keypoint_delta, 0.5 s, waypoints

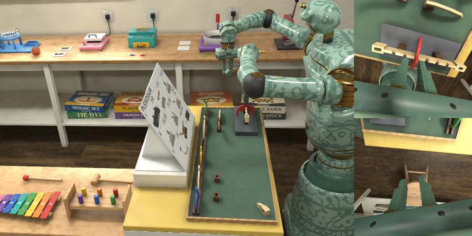R 215 751 1784, 1 100 0, -98 1 -21, 24. L 270 781 1533, -1 100 0, 8 0 100, 19. Base. Camera 927, -3 49 87, 100 5 0

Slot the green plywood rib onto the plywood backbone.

R387561367501501488500500516 L413503317479500501524500500 B500500500
